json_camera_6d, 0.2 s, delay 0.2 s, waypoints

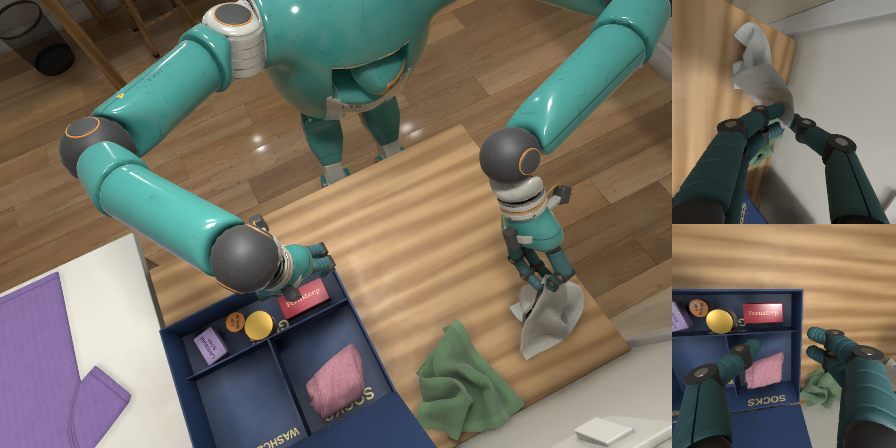R -55 85 663, 18 21 96, 85 -52 -5, 51, tips 0 -34 146, 12 33 147, -12 33 147. L 326 85 639, 45 73 51, 42 32 -85, 1, tips 0 11 147, 12 -7 148, -12 -7 147. Base. Camera 852, -9 -38 -92
{"right": {"position": [-0.055, 0.085, 0.663], "rotation": [-0.488, -0.831, 0.268, 0.855, -0.517, -0.047], "gripper": 0.051, "thumb": [0.000, -0.034, 0.146], "index": [0.012, 0.033, 0.147], "middle": [-0.012, 0.033, 0.147]}, "left": {"position": [0.326, 0.085, 0.639], "rotation": [0.784, -0.599, 0.165, 0.424, 0.323, -0.846], "gripper": 0.001, "thumb": [0.000, 0.011, 0.147], "index": [0.012, -0.007, 0.148], "middle": [-0.012, -0.007, 0.147]}, "base": [0.000, 0.000, 0.000]}

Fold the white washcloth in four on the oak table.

{"right": {"position": [-0.049, 0.059, 0.670], "rotation": [-0.269, -0.943, 0.194, 0.939, -0.302, -0.164], "gripper": 0.050, "thumb": [0.000, -0.034, 0.146], "index": [0.012, 0.034, 0.147], "middle": [-0.012, 0.033, 0.147]}, "left": {"position": [0.320, 0.052, 0.618], "rotation": [0.785, -0.598, 0.162, 0.423, 0.327, -0.845], "gripper": 0.000, "thumb": [0.000, -0.004, 0.140], "index": [0.012, 0.005, 0.142], "middle": [-0.012, 0.003, 0.143]}, "base": [0.000, 0.000, 0.000]}
